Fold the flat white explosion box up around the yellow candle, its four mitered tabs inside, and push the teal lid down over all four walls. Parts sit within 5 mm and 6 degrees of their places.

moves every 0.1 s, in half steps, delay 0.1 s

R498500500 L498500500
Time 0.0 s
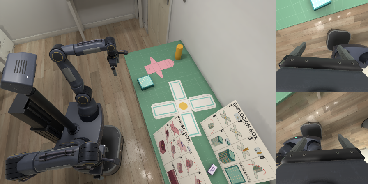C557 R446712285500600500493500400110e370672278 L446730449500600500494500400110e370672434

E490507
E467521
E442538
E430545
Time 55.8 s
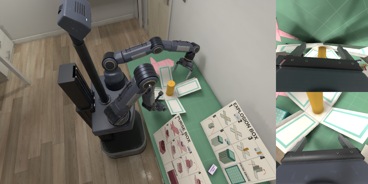C557 R523773396535582544578500437110e499644364 L568773461464582455577500437110e517696469

R505552507519500485500 L494552491
R511536520517500487500 L487538481
R517524532512500490500 L482524474498498502500
R518506534512502490500 L482502474495498503500
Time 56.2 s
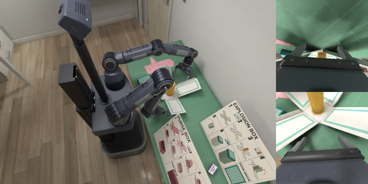C557 R525783399543572554578500438110e518663373 L566783458463582455577500437110e518701469

R517490532514502488500 L484486477495500503500
R514472521517504485500 L487464483495500503500
R510458512520504481500 L490448490495500505500
R506452509522508482500e507510493 L491438492495500503500
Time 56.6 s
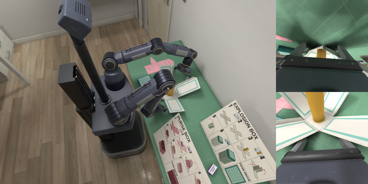C557 R529778405552560561577500436110e522669374 L563777454461578452578500437110e517695467

R508454514519510483500 L491436492
R508462522515516486500 L488436490498500502500
R509470528512520490500 L484438485
R510478534507526493500 L481442480
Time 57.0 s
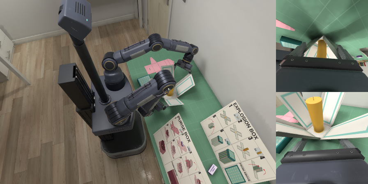C557 R531770409564547561569500428110e521670377 L561764452460577450578500437110e514686467

R508486536505528495500 L480446478
R506492536503526496500 L477452471502502498500
R504496533500526498500 L476458467
R502498531500522498500 L474464463502500498500
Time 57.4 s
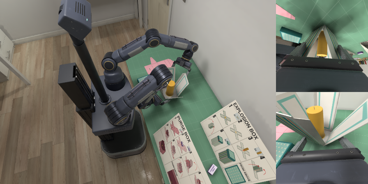C557 R533768416575544550555500417110e519670385 L558755447461578451578500437110e511677464

R500502531500520500500 L474470463502498498500
R499506530500516502500 L472476462502498498500
R497506528500514502500 L472482464500496500500
R499508526497514504500 L474488467500496500500
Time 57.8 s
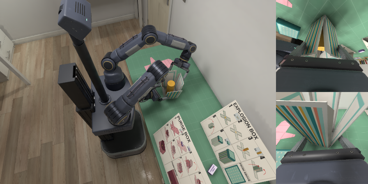C557 R533769423581545539544500410110e515671393 L552749439462579452578500438110e505667461

R502508525497516508500 L479494472
R507508520496520511500 L485496481500498500500e495490485
R512506512495524515500
R517508505495520517500 L496498497
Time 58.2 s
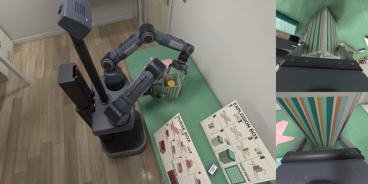C557 R535771427582552524529500404110e512669396 L548748434463579451580500440110e502662457

R522508504496516520500
R524508500496512522500 L498500498
R522506500496510520500
R518504499497508516500
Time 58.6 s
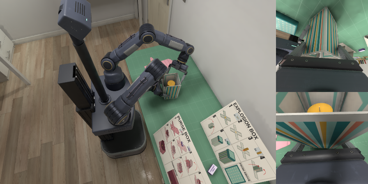C557 R540773428575564514519500402110e512665390 L548748434463579451580500440110e502662457

R512502502498504512500
R506500501
R502498500500500502500
hold
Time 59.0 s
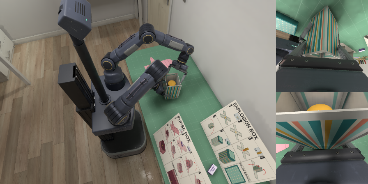C557 R542774428572568512517500401110e513664388 L548748434463579451580500440110e502663457

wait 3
R498500498
R499500496
hold
R498500498
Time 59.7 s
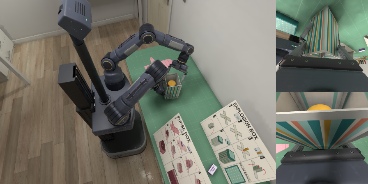C557 R542774428572568512517500401110e513664387 L548748434463579451580500440110e502662457

hold
hold
R498500498500500500497
hold
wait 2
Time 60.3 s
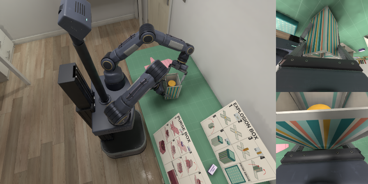C557 R542774428572568512517500401110e513664387 L548748434463579451580500440110e502662457

R498500500500500500497
hold
R498498500500500500497
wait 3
L501494504500500498480
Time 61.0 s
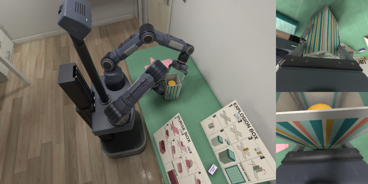C557 R542774428572568512517500401105e513664387 L548748434463579451580500440110e502662457

L506486511502500498500
L514478523504500499500
L519470530505500497500
L520464536505502493500
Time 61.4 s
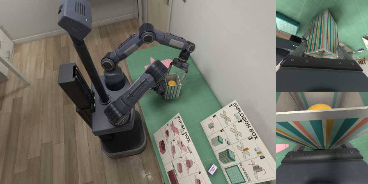C557 R542774428572568512517500401105e513664387 L551745438464580453580500440098e502662458

L519460538506506489500
L512460533507512483500
L503462527508518479500
L491468525509524475500
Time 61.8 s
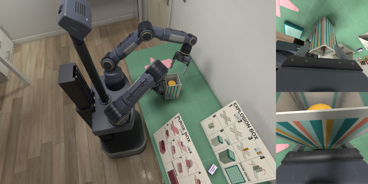C557 R542774428572568512517500401105e513664387 L555736446471587459574494433090e498658460

L483476527510528469500
L477488534510530467500
L476496542510532469500
L473508550510532467500
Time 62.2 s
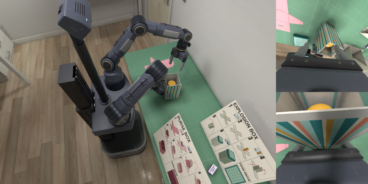C557 R542774428572569512517500401105e513664387 L551733452482593469558485420090e490651461

L470516551510530467500
L466526555510530467500
L464532554510532469500
L461538548510532469500
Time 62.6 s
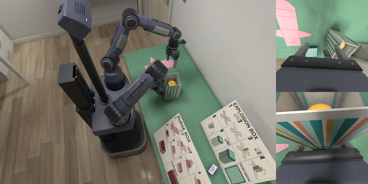C557 R542774428572569512517500401105e513664387 L544739465501598479530479407090e476642469

L458544541510532467500
L453550532508532467500
L450552519508530467500
L445556502510530467500
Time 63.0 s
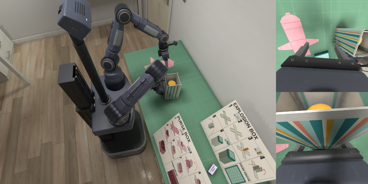C557 R542774428572569512517500401105e513664387 L536748472518597482506480402090e468640474

L444554484510530467500
L443554465510530469500
L446550451507526471500
R500500498 L443548437507526473500
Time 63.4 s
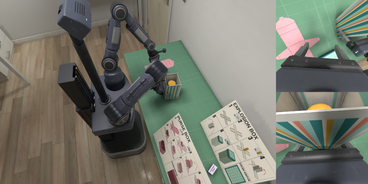C557 R542774428572569512517500401105e513664387 L523762466538591482478489403090e462641485

L445540433508522477500
L454532430506520481500
L463526436503516482500
L474518453502510488500
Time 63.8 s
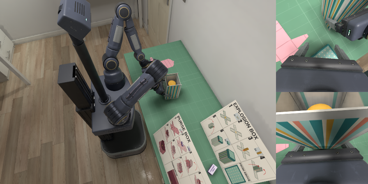C557 R542774428572568512517500401105e513664387 L514768454547586479464497407090e467645490

L483510470501506492500
L491504484501504496500
hold
hold
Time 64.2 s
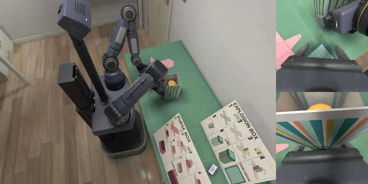C557 R542774428572568512517500401105e513664387 L511771448550584478460500408090e475650491

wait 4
L500500498
hold
hold
L498498498
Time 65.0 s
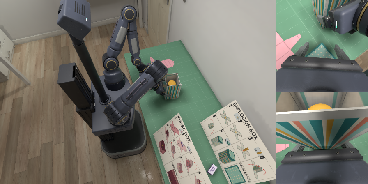C557 R542774428572568512517500401105e513664387 L511771448550584478460500408090e475650491

hold
L498504498
L500514498
L500528498502500502500
L498542498503498505500
L492546501504498509500
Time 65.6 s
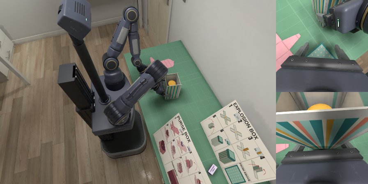C557 R542774428572568512517500401105e513664387 L511775448549584479460500408090e483655491

L485538505507498516500
L475524514510496524500
L467514522514496533500
L459508533515492539500
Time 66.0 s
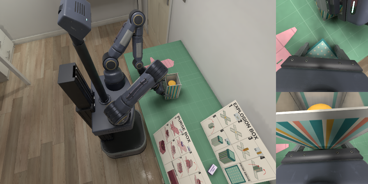C557 R542774428572568512517500401105e513664387 L509782450540590483462500408090e487656487

L456504539515490539500
L456500543513484539500
L455500547512478537500
L459500547510472534500
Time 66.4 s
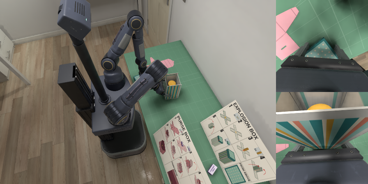C557 R542774428572568512517500401105e513664387 L500784458514599495469500405090e485648468

L461502544507466530500
L467502537503462527500
L470502533502460525500
L472500529500460520500e525522472
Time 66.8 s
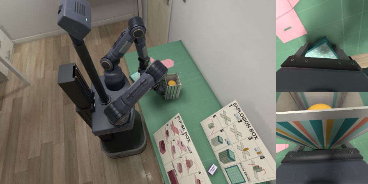C557 R542774428572568512517500401105e513664387 L492784467492600500493499400090e489649453

L475500526501458518500e525522486
L478502520499458516500e522520500
L478502518497460514500e521518510
L481500515498468510500e516514513
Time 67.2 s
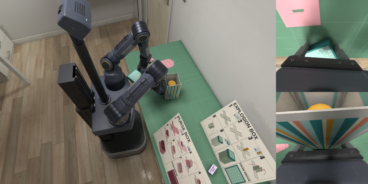C557 R542774428572568512517500401105e513664387 L487784473479598495523500403090e493653451

L486498508499476506500e510508512
L491500502497486504500e507506507
L496500501
hold
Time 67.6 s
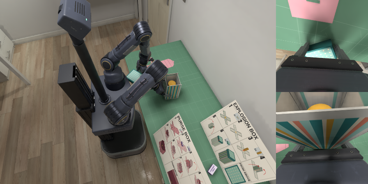C557 R542774428572568512517500401105e513664387 L484785475475596489541500409090e496655453

hold
hold
L498490498498498498500
L498478498495496495500
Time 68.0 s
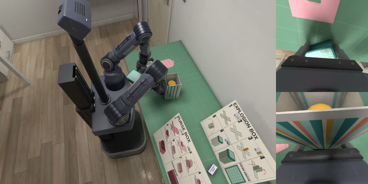C557 R542774428572568512517500401105e513664387 L484784475475596488542499409090e495655454

L498464500492496490500
L494454501486494485500
L483452503480490478500
L473456505474486473500
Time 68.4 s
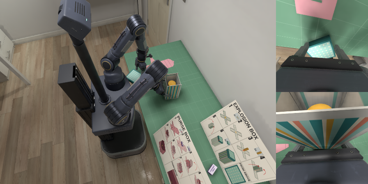C557 R542774428572568512517500401105e513664387 L484776475484597480545489411090e487648459

L460466507471484470500
L451478509469484468500e418490605
L447486511467482468500e444508595
L445490510469482468500e466524587
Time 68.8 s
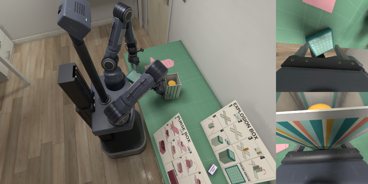C557 R542774428572568512517500401105e513664387 L474770478513589455549455425090e465642485

L447490511469484468500
L449490511469484468500
L452498509470484466500
L457506504468482466500
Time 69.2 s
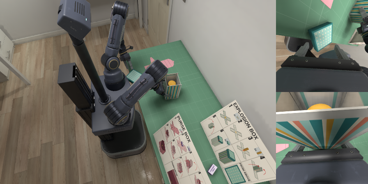C557 R542774428572568513517500401105e513664387 L463769480539570440542429444090e462653505

L465514500468482466500
L472522495466482465500
L477528490468482466500
L479530490468482466500
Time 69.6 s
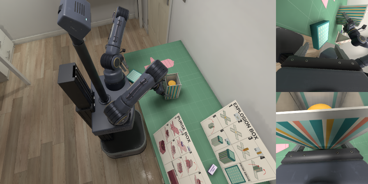C557 R542774428572568513517500401105e513664387 L458772480559545433530411466090e459672523

L484530489468482466500e444640561
L490532488469484468500e452634542
L499530486476486475500
L503526486481488480500
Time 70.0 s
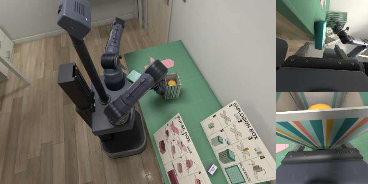C557 R542774428572568512517500401105e513664387 L455780478575511435508401492090e446707538

L506520489486492485500
L505514493491496492500
L503506494496498497500
L501502496
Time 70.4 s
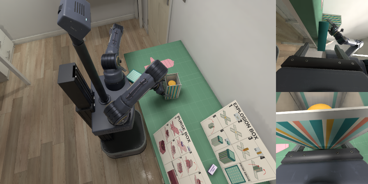C557 R542774428572568512517500401105e513664387 L457783477578501438501400500090e443716538

hold
hold
L501498496500500500460
L505498493
L510500488
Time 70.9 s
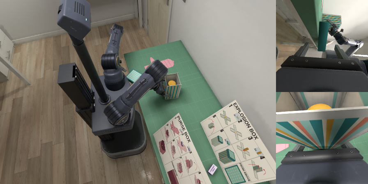C557 R542774428572568512517500401105e513664387 L457783476579500438500400500087e443716538

L513500484500502500500
L513498486
L510498492
hold
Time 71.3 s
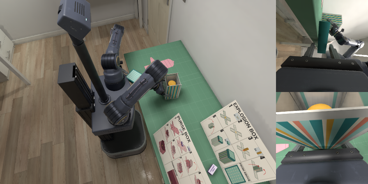C557 R542774428572568512517500401105e513664387 L460783474578500437501400500050e445717538

hold
hold
L498498498500500498497
hold
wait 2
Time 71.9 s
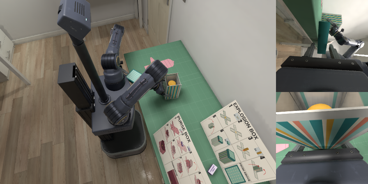C557 R542774428572568512517500401105e513664387 L460783473578500437500400500047e445717538

L498500498502500500497
hold
L498498498500500500497
hold
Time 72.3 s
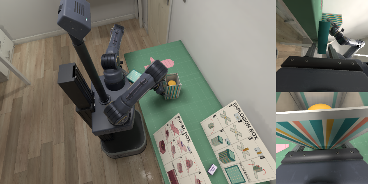C557 R542774428572568512517500401105e513664387 L460783473578500437500400499044e444717538

L498498498500500500497
hold
L500500498500500500497
hold
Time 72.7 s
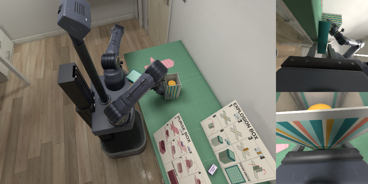C557 R542774428572568512517500401105e513664387 L460783473578500437500400500035e444717538

L498500498500500500497
hold
L498500500500500500497
hold
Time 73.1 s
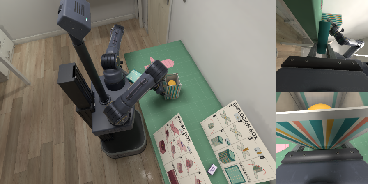C557 R542774428572568512517500401105e513664387 L460783473578500437500400500032e444717538

L498498498502500500497
hold
L498500498500500500500
L500500500500500500497
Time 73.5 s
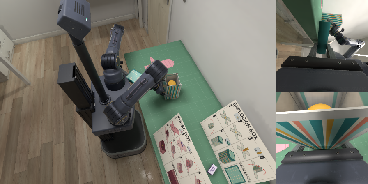C557 R542774428572568512517500401105e513664387 L460783473578500437500400499031e444717538

L500496500
L498490498
L501480496
L505468497
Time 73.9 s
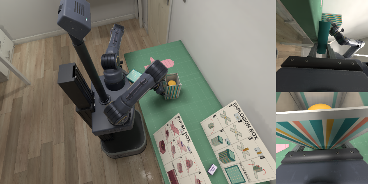C557 R542774428572568512517500401105e513664387 L460782473578500437500400500031e444716538

L515456497500502500500e523456496
L532436494496504497500e536444490
L553420489492504497500
L574402485487504494497
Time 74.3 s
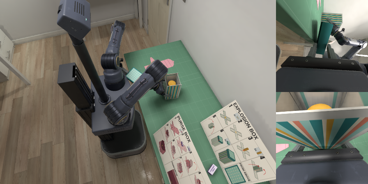C557 R542774428572568512517500401105e513664387 L462776475576508435504400493038e450702536

L494502497500500500497
hold
L481512492496500501500
hold
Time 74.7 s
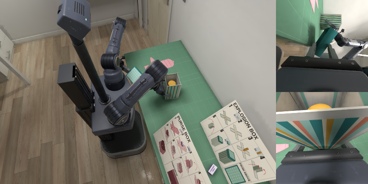C557 R542774428572568512517500401105e513664387 L465774476576508436503400491042e451701536

hold
L502496498500500500497
hold
L500494498498500498497
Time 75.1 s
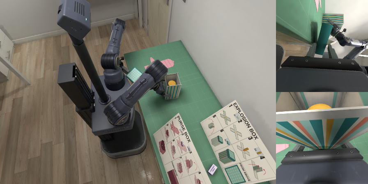C557 R542774428572568512516500401105e513664387 L463778476576511436505401489039e449703537

L498492498
L498492498498500498497
hold
L498490498496500499497
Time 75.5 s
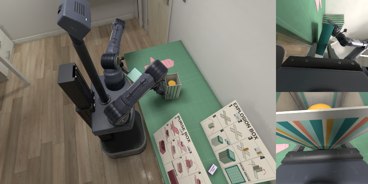C557 R542774428572568512517500401105e513664387 L463778476576511436505401488037e449703537

L498492498
L498496498492500497497
L499502496491498494500
L497504495489498494497
